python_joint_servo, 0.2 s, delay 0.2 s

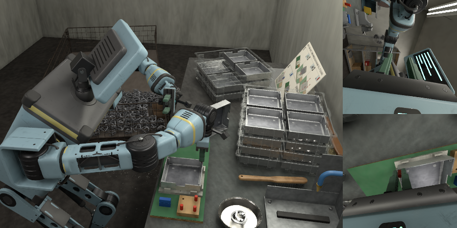R joints 129 -8 -92 55 -85 91 -120, 578 81 82, 0 0 -100, 5 -100 0, 10. L joints -49 101 68 125 28 52 -36, 407 181 244, 4 -95 31, -3 31 95, 40. Torso joints 275. Base. Camera 662 -1001 989, -16 82 -54, 98 19 0
right.servo_j([2.258, -0.139, -1.600, 0.952, -1.492, 1.582, -2.100])
right.gripper.move(0.010)
left.servo_j([-0.858, 1.756, 1.185, 2.182, 0.494, 0.902, -0.633])
left.gripper.move(0.040)
torso.move(0.275)
base.move(0.000, 0.000, 0.000)

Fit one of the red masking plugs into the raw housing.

right.servo_j([2.271, -0.138, -1.593, 0.953, -1.483, 1.598, -2.100])
right.gripper.move(0.000)
left.servo_j([-0.856, 1.754, 1.186, 2.185, 0.493, 0.901, -0.632])
